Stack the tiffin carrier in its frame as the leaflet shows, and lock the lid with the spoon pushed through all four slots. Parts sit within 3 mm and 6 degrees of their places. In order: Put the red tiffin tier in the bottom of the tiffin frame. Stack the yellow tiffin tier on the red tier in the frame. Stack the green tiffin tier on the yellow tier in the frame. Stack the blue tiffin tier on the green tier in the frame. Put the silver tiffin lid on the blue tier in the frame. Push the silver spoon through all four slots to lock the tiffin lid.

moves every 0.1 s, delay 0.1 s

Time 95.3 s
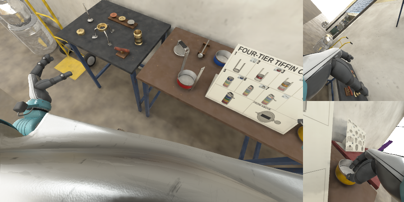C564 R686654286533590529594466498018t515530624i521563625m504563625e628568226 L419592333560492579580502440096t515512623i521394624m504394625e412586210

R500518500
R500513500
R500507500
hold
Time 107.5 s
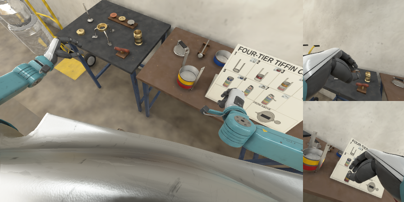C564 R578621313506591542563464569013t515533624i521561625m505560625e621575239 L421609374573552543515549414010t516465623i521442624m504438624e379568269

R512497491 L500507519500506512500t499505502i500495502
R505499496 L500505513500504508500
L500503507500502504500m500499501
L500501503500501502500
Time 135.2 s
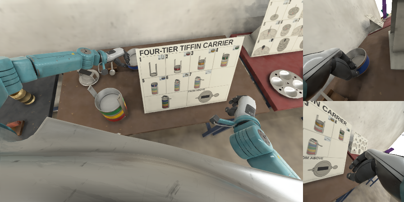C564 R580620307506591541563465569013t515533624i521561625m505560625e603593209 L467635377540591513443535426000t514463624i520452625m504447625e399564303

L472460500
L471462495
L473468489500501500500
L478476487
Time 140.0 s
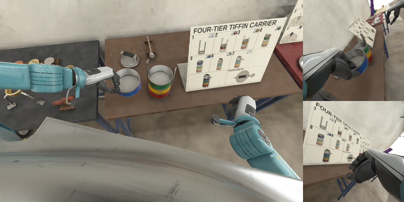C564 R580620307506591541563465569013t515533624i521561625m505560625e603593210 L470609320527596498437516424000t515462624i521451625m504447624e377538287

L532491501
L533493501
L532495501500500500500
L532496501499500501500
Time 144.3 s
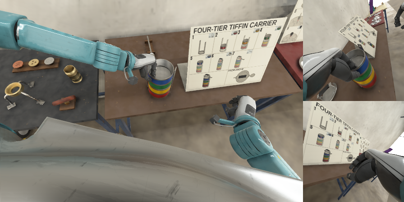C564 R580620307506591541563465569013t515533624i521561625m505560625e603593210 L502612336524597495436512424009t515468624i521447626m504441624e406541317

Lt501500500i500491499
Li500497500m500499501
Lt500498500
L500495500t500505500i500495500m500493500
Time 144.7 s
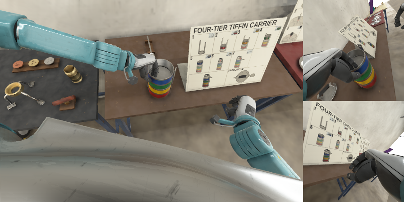C564 R580620307506591541563465569013t515533624i521561625m505560625e603593210 L502612336524597495436512424015t515468624i521438626m504440625e406541317

L500485500t500511501i500489500m500488500
L499476499499499500500t500510500
L497471497499497499500
L488474491498495498500
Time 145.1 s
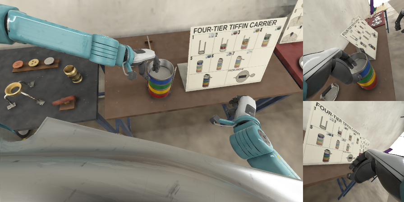C564 R580620307506591541563465569013t515533624i521561625m505560625e603593209 L502605336525597495437512423034t515478624i521428626m504429625e405538317

L473484482497491497500t500501500
L461495485496489497500e463499472
L456501502497490497500e463497468
L457502521497492498500
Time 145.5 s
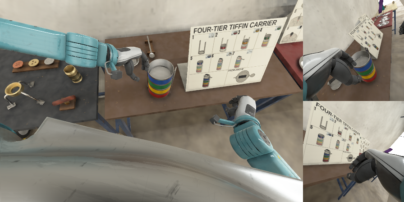C564 R580620307506591541563465569013t515533624i521561625m505560625e604593210 L487599332530595495449511415037t515479624i521427626m504428625e391535306

L462502534497494499500
L467500542498495499500
L470499546499495499500
L473501548499496499500
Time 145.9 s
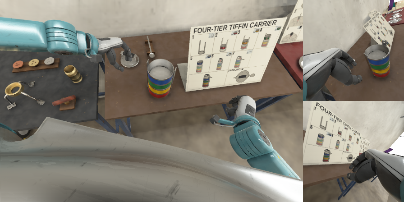C564 R580620307506591541563465569013t515533624i521561625m505560625e603593209 L473599348532594494457509410037t515479624i521427626m504428625e384533299

L475504548499496499500e508490509
L479508549499496499500e512492514
L484513549499496499500e517501518
L490522547499497499500
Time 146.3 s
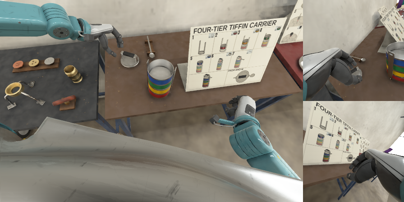C564 R580620307506591541563465569013t515533624i521561625m505560625e603593210 L464603369534594494462508408037t515479624i521427626m504427625e389531304

L496528544500497499500
L501535540500497500500
L506539537500497500500
L509541531500497499500
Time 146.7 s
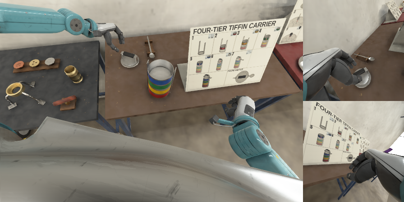C564 R580621307506591541563465569013t515533624i521561625m505560625e603593209 L464617386535593495465508407037t515479624i521427626m504427625e401541314

L511540525
L511534518500499500500
L509524511500499500500
L505514506500499500500
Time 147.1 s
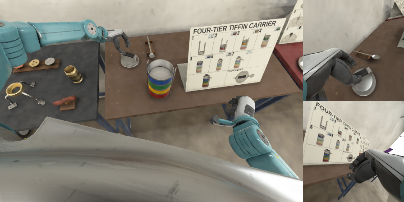C564 R580621307506591541563465569013t515533624i521561625m505560625e603593209 L468630395536593495467508406037t515479624i521427626m504427625e413556317

L502507503
L501503501
hold
hold
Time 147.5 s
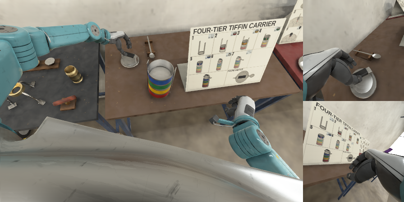C564 R580621307506591541563465569013t515533624i521561625m505560625e603593210 L468632395536593495468508406037t515479624i521427626m504427625e415558317

hold
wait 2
L501509501
L502517501e509514500
L502519500e509515499
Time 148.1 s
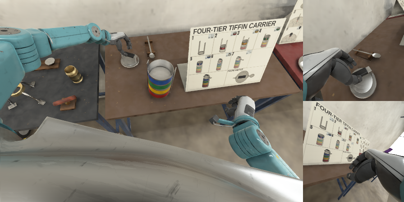C564 R580621307506591541563465569013t515533624i521561625m505560625e603593210 L469635395536593495468508406037t515479624i521427626m504427625e417560317

L500515500e507512499
L499508500e505507499
Le502503499
L501501500
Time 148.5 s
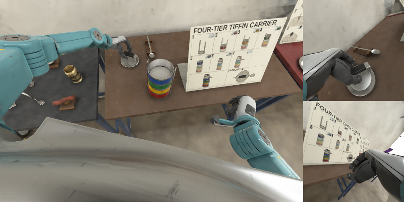C564 R580620307506591541563465569013t515533624i521561625m505560625e603593210 L469639395536593495468508406037t515479624i521427626m504427625e419563316

hold
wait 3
Lt500495500i500506500m500505500
hold
Lt500495500i500506500m500505500
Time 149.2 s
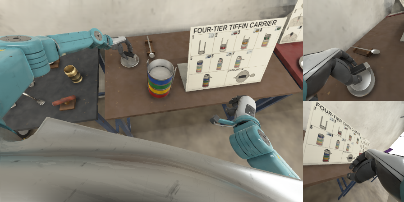C564 R580620307506591541563465569013t515533624i521561625m505560625e603593209 L469639395536593495468508406032t515477624i521430626m504430625e420563316

Lt500496500i500506500m500505500
Lt500496500i500506500m500505500
Lt500496500i500507500m500505500
Lt500501500i500501500m500506500
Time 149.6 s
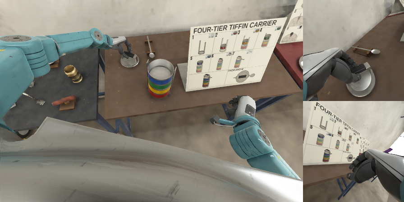C564 R580620307506591541563465569013t515533624i521561625m505560625e603593209 L469639395536593495468508406022t515473624i521436626m504436626e420563316

Lt500496499i500504498m500501499
Lt501491497i500507497m500502498
Lt501485496i500509497m500502498
hold
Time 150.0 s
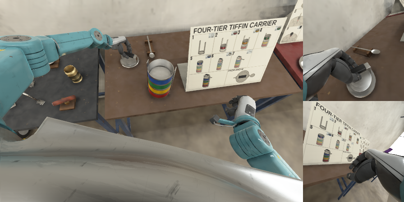C564 R580620307506591541563465569013t515533624i521561625m505560625e603593209 L469639395536593495468508406020t516473624i521438625m504437625e420563316

L500499501
L498495501m501503499
L496488501
L486482502
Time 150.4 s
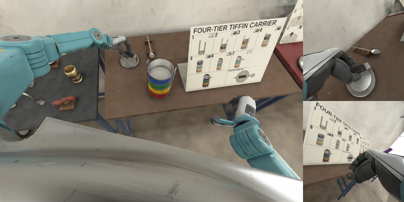C564 R580620307506591541563465569013t515533624i521561625m505560625e603593209 L468638395536593495468508406020t515472624i521438625m504437625e418562316

L473478504
L462476503
L459472500
L462467493e465477488
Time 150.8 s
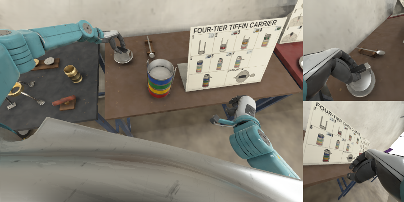C564 R580620307506591541563465569013t515533624i521561625m505560625e603593209 L456629396536593495468508406020t515472624i522438625m505437625e408557313

L469463485e461470484
L479461477e461468480
L490461470e464468477
L501461466500499499500
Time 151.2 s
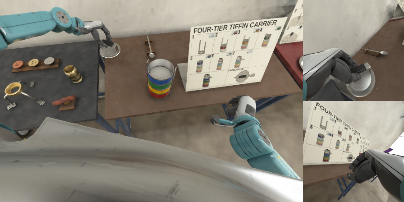C564 R580620307506591541563465569013t515533624i521561625m505560625e603593209 L445613389536593496468508406020t515472624i522438625m505437625e392543305

L510463464
L518465464
L524467465
L529470467t503487497
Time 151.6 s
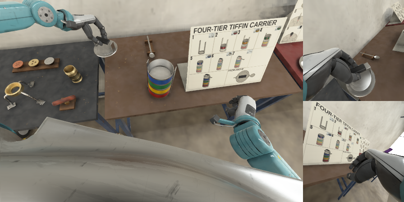C564 R580620307506591541563465569013t515533624i521561625m505560625e603593210 L449598375537593497469509405020t515472624i522438625m505437625e383535296

L533472469
L537475471
L540477473
L542480474
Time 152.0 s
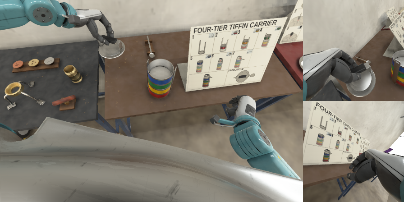C564 R580620307506591541563465569013t515533624i521561625m505560625e603593210 L464587362537593497469509405019t516472624i522438626m505437625e382532296

L543482475e513493517
L545486475e519491522
L546490477
L547497478499499500500
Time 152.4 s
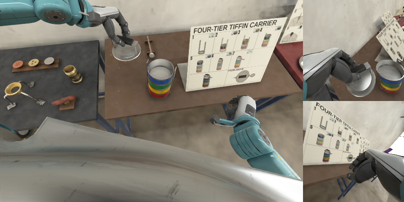C564 R580620307506591541563465569013t515533624i521561625m505560625e603593210 L480580353537593496469509405019t516472624i522438626m505437625e387530302

L548504480
L546509484
L541514488
L532515491e530508518
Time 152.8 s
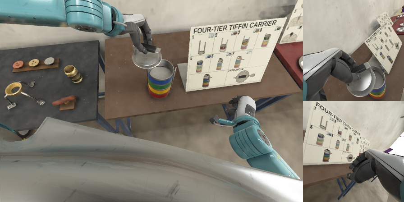C564 R580620307506591541563465569013t515533624i521561625m505560625e603593209 L501582344536593496470508405019t516472624i522438626m505437625e405533317

L521512495
L511507498501500499500
L505503499
L501501499
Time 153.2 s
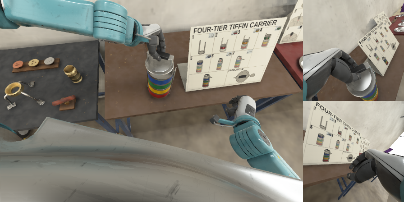C564 R580620307506591541563465569013t515533624i521561625m505560625e603593209 L510586342537593497470509405019t516472624i522438626m505437625e411535320

hold
hold
L500500500
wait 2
L502504503500499501500
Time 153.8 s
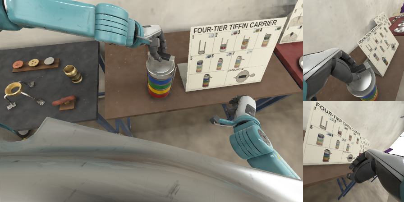C564 R580620307506591541563465569013t515533624i521561625m505560625e603593209 L510587342537593497470509405019t516472624i522438626m505437625e411535320

L503508506501498501500
L503511506
L502512505501499500500
L501512503
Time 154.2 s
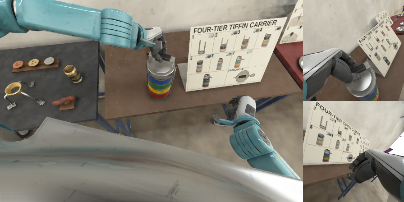C564 R580620307506591541563465569013t515533624i521561625m505560625e603593209 L511591344536593498472509405019t516472624i522438626m505437625e413538321

L501511502
L501507501
L500503501
hold
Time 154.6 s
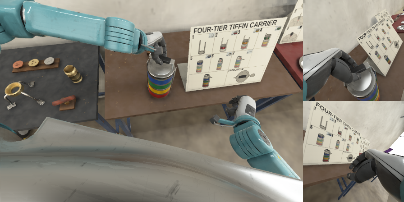C564 R580620307506591541563465569013t515533624i521561625m505560625e603593209 L511594345537593499472510405019t516472624i522438626m505437625e414540321

hold
L500500500
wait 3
L500500499500499500500
hold
L500502499
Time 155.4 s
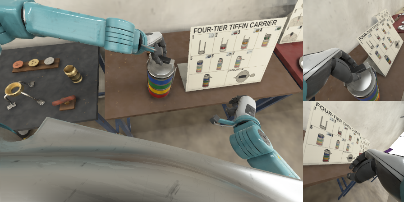C564 R580620307506591541563465569013t515533624i521561625m505560625e603593209 L511594345537593499473510404019t516472624i522438626m505437625e414540321

L500503500
L500504500
L500505500t501490498i499507498
L500504500t500497499i500502499m500501499
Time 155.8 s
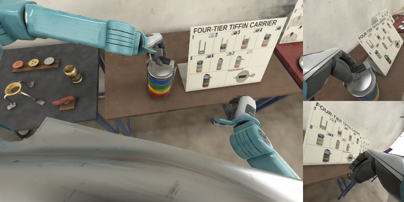C564 R580620307506591541563465569013t515533624i521561625m505560625e603593209 L511596345537593499473510404020t516472624i521438626m505437625e414541321

L500503500t500501500i500499500m500499500
Lt500501500i500499500m500498500
L500499500t500502500i500498500m500498500
Lt500502500i500498500m500497500e501495501
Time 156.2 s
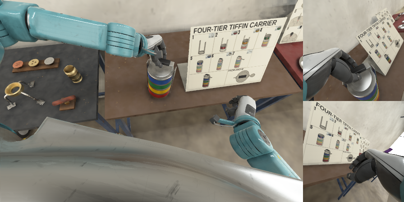C564 R580620307506591541563465569013t515533624i521561625m505560625e603593209 L511597345537593499473510404023t516474624i521436626m505435625e414542321

L500498500t500505500i500493500m500494500
L500494500
L500488500t500502500
L500484500
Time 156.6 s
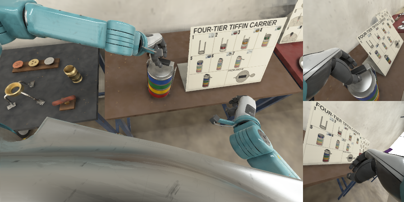C564 R580620307506591541563465569013t515533624i521561625m505560625e603593209 L511594345537593499473510404034t516478624i521429626m505429625e414539321

L500483500
L500488500t499500500
L500493500
hold
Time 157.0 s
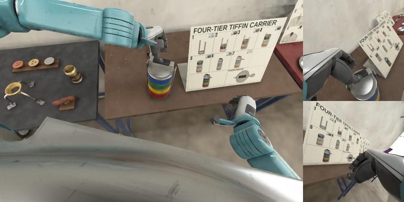C564 R580620307506591541563465569013t515533624i521561625m505560625e603593210 L511589345537593499473510404034t515478624i521429626m505429625e414537321

hold
L500500500
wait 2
Lt500501500i499498500
Lt500508502i498490502m500508496
Lt500520501i497478501m500524477
Lt500527499i495474499m501525462
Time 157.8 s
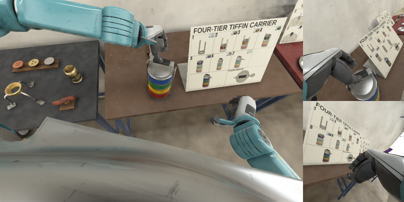C564 R580620307506591541563465569013t515533624i521561625m505560625e603593210 L511589345537593499473510404039t515483626i520422627m505434623e414537321

Lt500525498i496477497m499516458
Lt500517497i496484496m500506475
Li498493498m501500489
Lm501501495
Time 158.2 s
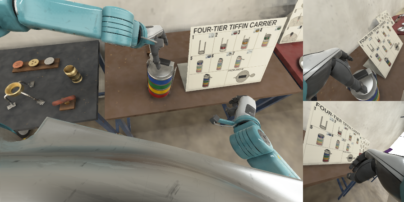C564 R580620307506591541563465569013t515533624i521561625m505560625e603593210 L511589345537593499473510404069t515510623i516397625m505456579e414537321

hold
hold
L493494498502502502500t501491502i500503501m500500499
L483489498503505504500t500486502i499508502
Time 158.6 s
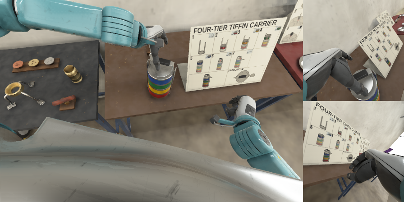C564 R580620307506591541563465569013t515533624i521561625m505560625e603593209 L511589344536593499472510404071t515512623i515394624m506457575e413536321

L471492508505508505500t500484501i499513501
L463498520506511506500t500488500i500514501e467488482
L460502527506512507500t500490500i500511500e469488481
L463502526506511507500t500488500i500511500e475490483
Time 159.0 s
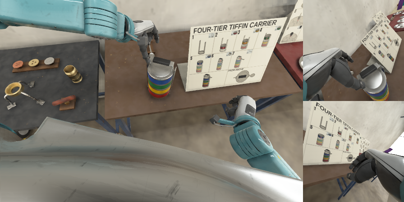C564 R580620307506591541563465569013t515533624i521561625m505560625e603593210 L498586350529596502459514410046t515494624i515409626m506457574e401531314

L473502519504508505500t500485500i500511500
L482501513503505503500i500511500
L491501507502503502500t500491500i500512500
L496501503t500492500i500512500
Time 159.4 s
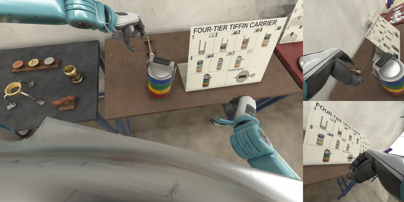C564 R580620307506591541563465569013t515533624i521561625m505560625e603593209 L488587357523597505449516415027t515481625i515421626m506457574e396530311

Lt500491500i500513500
Lt500499499i500504499
Lt501494498i501508498m500500498
Lt500497500i500503500m500499500
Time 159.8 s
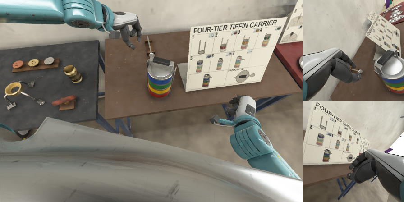C564 R580620307506591541563465569013t515533624i521561625m505560625e603593210 L487587357522597505449516416012t515473624i515435625m506457574e396530310

Lt500497500i500504500m500500499
Lt500494499i501506499m500500498
Lt500499500i500499500m500500501
Lt500499500i500501500m500500501 B505500497
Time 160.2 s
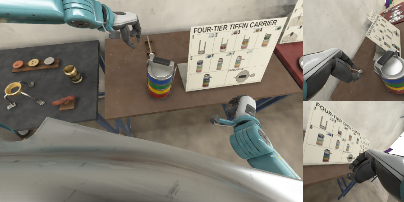C564 R580620307506591541563465569013t515533624i521561625m505560625e603593209 L487587357522597505449516416004t515468623i516441624m506456572e396530310

Lt500502501i499496501m500500502 B517501490
B532501481
B544501474
B547502472
